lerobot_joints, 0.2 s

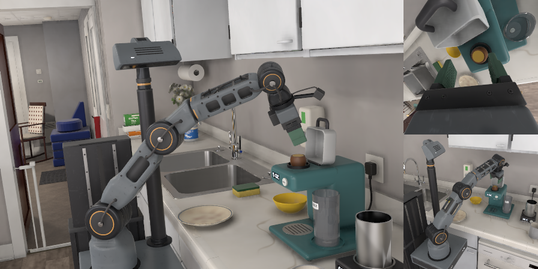R joints -62 33 37 19 89 -3, 272 531 312, -13 44 -89, 91 -30 -28, 66. Torso joints 500. Camera 1369 -76 550, -94 28 -18, 30 95 -7
{"j1.pos": -62.1, "j2.pos": 33.0, "j3.pos": 37.5, "j4.pos": 18.9, "j5.pos": 89.2, "j6.pos": -3.4, "grip.pos": 70, "t1.pos": 500.2}

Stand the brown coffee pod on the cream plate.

{"j1.pos": -63.3, "j2.pos": 35.2, "j3.pos": 34.5, "j4.pos": 14.7, "j5.pos": 92.7, "j6.pos": -9.8, "grip.pos": 70, "t1.pos": 500.2}
